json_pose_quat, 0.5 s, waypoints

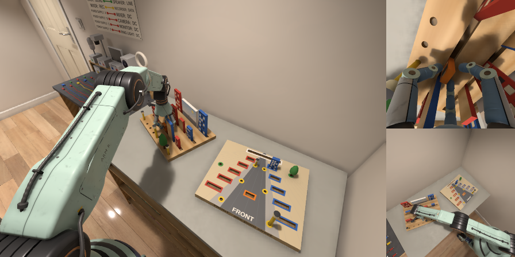R 567 357 55, 0 0 -100, 94 -33 0, 37, tips 0 -26 146, 23 13 147, -23 13 147. Base. Camera 99 -220 683, 57 47 -67, 62 -79 -3
{"arm": {"position": [0.567, 0.357, 0.055], "rotation": [0.000, 0.815, 0.579, 0.000], "gripper": 0.037, "thumb": [0.000, -0.026, 0.146], "index": [0.023, 0.013, 0.147], "middle": [-0.023, 0.013, 0.147]}, "base": [0.000, 0.000, 0.000]}

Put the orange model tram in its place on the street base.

{"arm": {"position": [0.567, 0.357, 0.056], "gripper": 0.025, "thumb": [0.000, -0.023, 0.146], "index": [0.016, 0.010, 0.148], "middle": [-0.016, 0.009, 0.148]}}
